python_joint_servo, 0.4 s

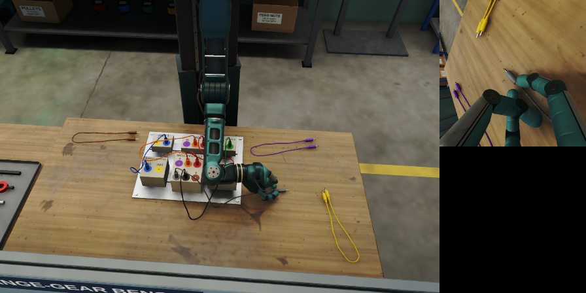R joints 12 3 63 82 -95 65, 365 155 867, 5 70 -71, -5 -71 -71, 24, tips 0 30 106, 14 8 152, -14 8 152. Torso joints 825. Base. Camera 962 -138 1866, -63 11 -77, 17 99 0
arm.servo_j([0.209, 0.051, 1.097, 1.432, -1.662, 1.138])
arm.gripper.move(0.024)
arm.move_thumb(0.000, 0.030, 0.106)
arm.move_index(0.014, 0.008, 0.152)
arm.move_middle(-0.014, 0.008, 0.152)
torso.move(0.825)
base.move(0.000, 0.000, 0.000)

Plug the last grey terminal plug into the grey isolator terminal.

arm.servo_j([0.190, 0.078, 1.004, 1.435, -1.634, 1.073])
arm.move_thumb(0.000, 0.029, 0.106)
arm.move_index(0.013, 0.008, 0.152)
arm.move_middle(-0.014, 0.009, 0.152)
